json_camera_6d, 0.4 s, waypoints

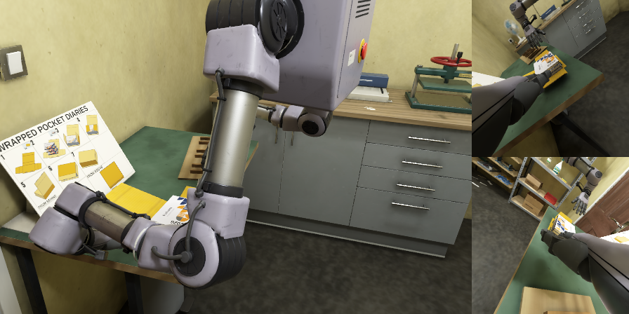R -48 45 1312, -6 93 37, -39 32 -86, 33, tips 67 93 81, 30 140 101, 5 142 112, -18 124 114, -38 95 103. L -289 258 860, 0 86 51, -29 49 -82, 29, tips 55 -104 74, 30 -143 97, 5 -154 102, -20 -144 98, -44 -122 86. Base. Camera 1518, 3 -90 -44
{"right": {"position": [-0.048, 0.045, 1.312], "rotation": [0.917, 0.199, -0.347, -0.395, 0.315, -0.863], "gripper": 0.033, "thumb": [0.067, 0.093, 0.081], "index": [0.030, 0.140, 0.101], "middle": [0.005, 0.142, 0.112], "ring": [-0.018, 0.124, 0.114], "little": [-0.038, 0.095, 0.103]}, "left": {"position": [-0.289, 0.258, 0.860], "rotation": [0.956, 0.150, -0.251, -0.292, 0.488, -0.823], "gripper": 0.029, "thumb": [0.055, -0.104, 0.074], "index": [0.030, -0.143, 0.097], "middle": [0.005, -0.154, 0.102], "ring": [-0.020, -0.144, 0.098], "little": [-0.044, -0.122, 0.086]}, "base": [0.000, 0.000, 0.000]}

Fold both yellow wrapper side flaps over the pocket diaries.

{"right": {"position": [-0.048, 0.053, 1.317], "rotation": [0.917, 0.199, -0.347, -0.395, 0.315, -0.863], "gripper": 0.029, "thumb": [0.055, 0.104, 0.075], "index": [0.031, 0.143, 0.096], "middle": [0.005, 0.153, 0.102], "ring": [-0.020, 0.145, 0.098], "little": [-0.044, 0.122, 0.085]}, "left": {"position": [-0.289, 0.266, 0.864], "rotation": [0.956, 0.150, -0.251, -0.292, 0.488, -0.823], "gripper": 0.029, "thumb": [0.056, -0.104, 0.074], "index": [0.030, -0.143, 0.097], "middle": [0.005, -0.153, 0.102], "ring": [-0.020, -0.145, 0.098], "little": [-0.044, -0.123, 0.085]}, "base": [0.000, 0.000, 0.000]}
